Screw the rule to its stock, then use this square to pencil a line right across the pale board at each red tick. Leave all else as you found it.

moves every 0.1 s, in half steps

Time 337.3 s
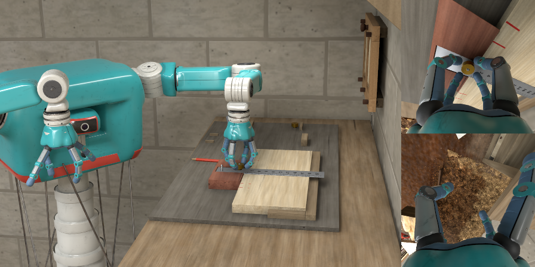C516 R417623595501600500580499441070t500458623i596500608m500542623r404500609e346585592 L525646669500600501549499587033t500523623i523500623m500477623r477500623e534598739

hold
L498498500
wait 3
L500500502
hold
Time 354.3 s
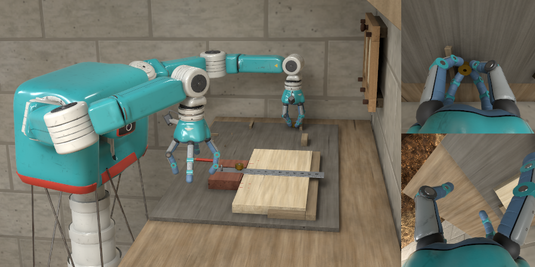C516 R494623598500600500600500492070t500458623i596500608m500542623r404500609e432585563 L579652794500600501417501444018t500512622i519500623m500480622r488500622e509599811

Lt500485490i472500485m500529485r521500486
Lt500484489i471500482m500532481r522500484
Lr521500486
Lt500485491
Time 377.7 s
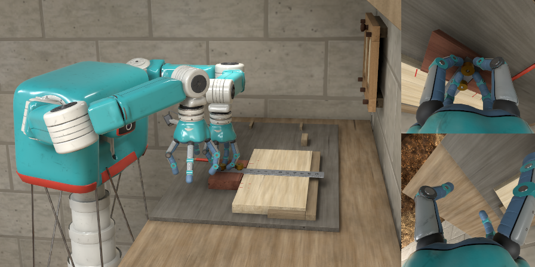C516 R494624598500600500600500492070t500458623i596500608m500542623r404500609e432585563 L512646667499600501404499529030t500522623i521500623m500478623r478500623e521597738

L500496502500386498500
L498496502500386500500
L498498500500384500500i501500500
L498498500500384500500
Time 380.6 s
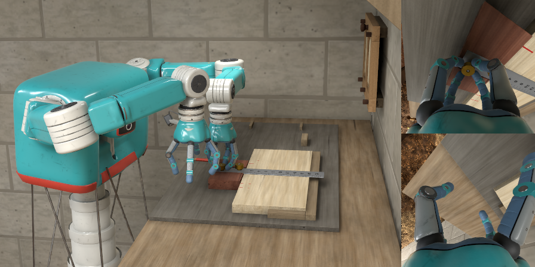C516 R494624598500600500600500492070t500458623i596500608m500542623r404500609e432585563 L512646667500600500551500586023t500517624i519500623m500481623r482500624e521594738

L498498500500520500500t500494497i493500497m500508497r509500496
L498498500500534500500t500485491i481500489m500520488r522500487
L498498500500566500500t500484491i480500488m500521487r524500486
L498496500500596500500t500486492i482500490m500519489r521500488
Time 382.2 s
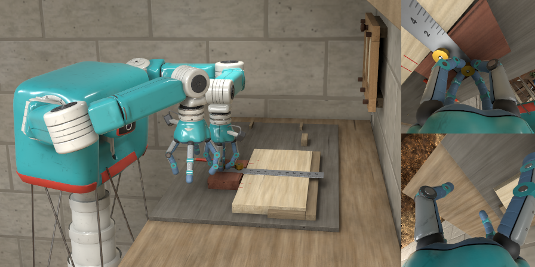C516 R494624598500600500600500492070t500458623i596500608m500542623r404500609e432585563 L512646667500600500477500403019t500516622i516500622m500483622r484500623e521596738

L500496502500614500500
L500496500500614500500
L500496500500614500500t500484491i480500488m499522487r523500486
L500496500500614500500t500482490i477500487m499524485r526500484
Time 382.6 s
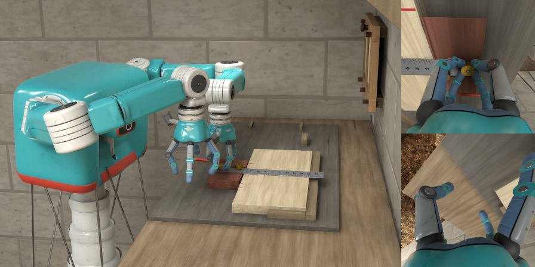C516 R494623598500600500600500492070t500458623i596500608m500542623r404500609e432585563 L512646667500600500412500453019t500516623i516500622m500483622r483500623e521596738

L500496502500614500500t500484491i480500488m499522487r523500486
L500496502500614500500t500482489i477500486m499524485r526500484
L500496500500616500500t500480488i475500484m499527483r528500482
L500496500500614500500t500479487i474500482m499528481r529500480
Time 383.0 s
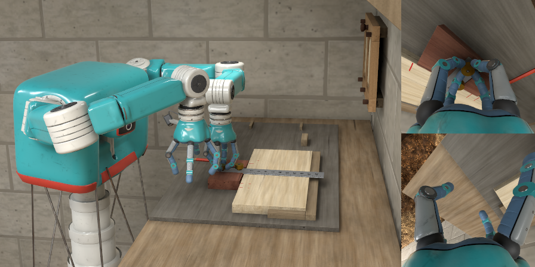C516 R494623598500600500600500492070t500458623i596500608m500542623r404500609e432585563 L512646667500600500407500536018t500516622i516500622m500484622r484500622e521596738

L498496500500614500500m499528481
L498496500500614500500t500485491i481500489m499520488r522500487
L498496500500614500500t500486492i482500490m499520489r521500488
L498496500500606500500m499520488
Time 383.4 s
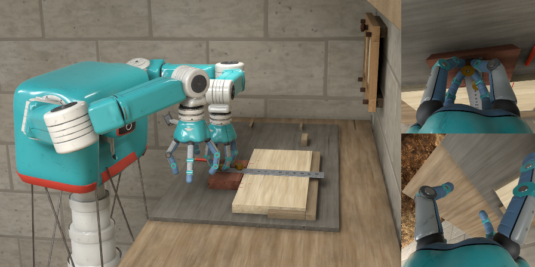C516 R494623598500600500600500492070t500458623i596500608m500542623r404500609e432585563 L512646667500600501466499594019t500516622i516500622m500484622r484500622e521597738

L498496500500566500500t500485492i481500490m499520488
L498496500500526500500
hold
hold
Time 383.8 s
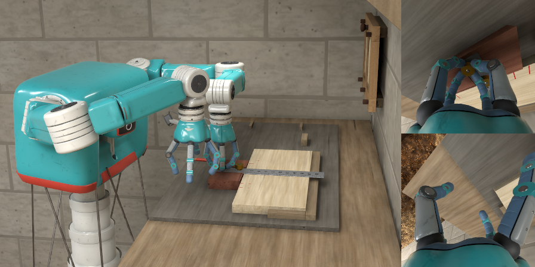C516 R494624598500600500600500492070t500458623i596500608m500542623r404500609e432585563 L512646667500600501495499600019t500516622i516500622m500483622r484500622e521597738

L498496500500496500500t500488494i485500492m499516491r517500491
L498496500500494500500t500496498i495500498m500506498r506500498
L498496500500486500500t500501500i501500500m500499500r499500500e500508498
L498496500500472500500t500502500i502500500m500498500r498500500
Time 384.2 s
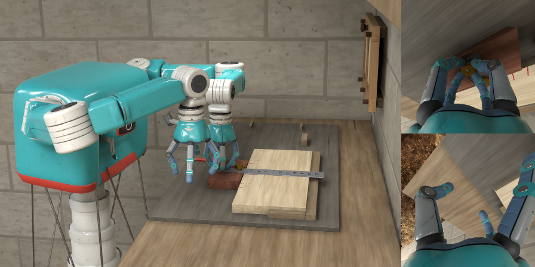C516 R494624598500600500600500492070t500458623i596500608m500542623r404500609e432585563 L512646667500600501490499599021t500517623i517500622m500482623r482500623e521597738

L498498500500436500500t500503500i503500500m500497500r497500500
L498498502500402500500t500503500i503500500m500497500
L498498502500388498500t500503500m500498500r497500500
L498496502500384498500t500503500i502500500m500498500
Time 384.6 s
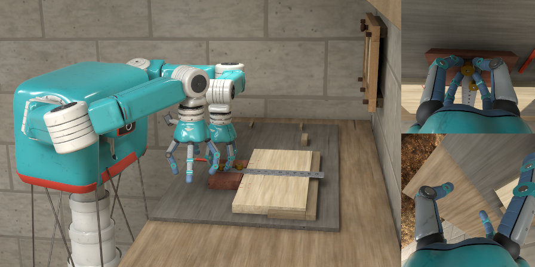C516 R494623598500600500600500492070t500458623i596500608m500542623r404500609e432585563 L512646667500600501433499574028t500521623i520500622m500479623r480500623e521597738

L498496500500386500500i502500500r498500500
L498498500500386500500
L498498500500384500500m500499501r499500500
L498496500500384500500i501500501
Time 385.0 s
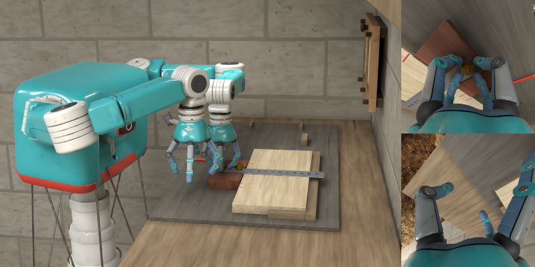C516 R494623598500600500600500492070t500458623i596500608m500542623r404500609e432585563 L512646667500600501400500497031t500523623i522500622m500478623r478500623e521597738

L500496500500384498500
L500498500500384498500
L498498502500386500500
L498496502500386500500
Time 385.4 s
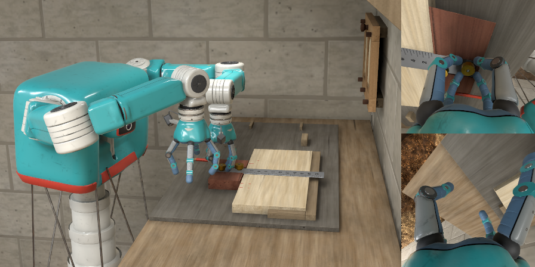C516 R494624598500600500600500492070t500458623i596500608m500542623r404500609e432585563 L512646667500600501437500422032t500523623i523500623m500477624r477500623e521597738

L498496500500384498500
L498496500500384498500
L498498500500386500500
L498498502500386500500
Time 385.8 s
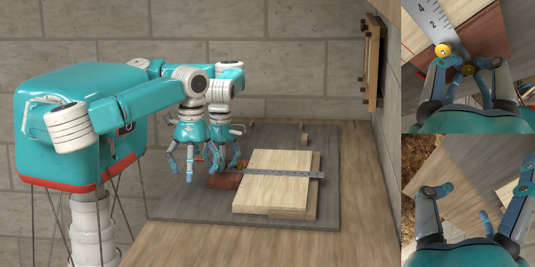C516 R494623598500600500600500492070t500458623i596500608m500542623r404500609e432585563 L512646667500600500518501402032t500523623i523500623m500477624r477500623e521596738

L498498500500384500500
L498496500500384500500
L498498500500384500500
L498498502500384498500
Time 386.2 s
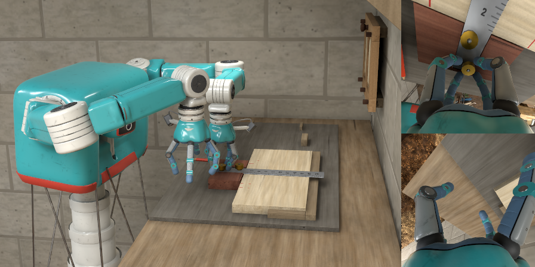C516 R494623598500600500600500492070t500458623i596500608m500542623r404500609e432585563 L512646667499600500586501450032t500523623i523500623m500477624r477500623e521596738

L498498502500384498500
L500496500500384500500
L500496500500386500500e499504496
L498496500500384500500
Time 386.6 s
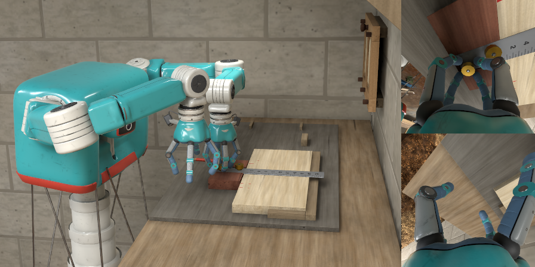C516 R494624598500600500600500492070t500458623i596500608m500542623r404500609e432585563 L512646667500600500594500533032t500523623i523500623m500477624r477500623e521595738

L496498501500386500500
L498496500500392500500
L498498500500432500500
hold
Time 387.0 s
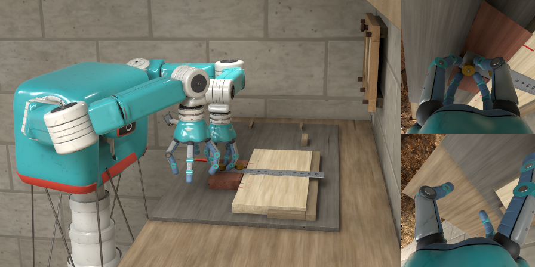C516 R494623598501600500600500492070t500458623i596500608m500542623r404500609e432585563 L512646667500600500550500587032t500523623i523500623m500477624r477500623e521595738

L500498502500496500500
hold
L498496500t500496500i495500500m500505500r504500500
L498496500500502500500i494500500m500506500r505500500
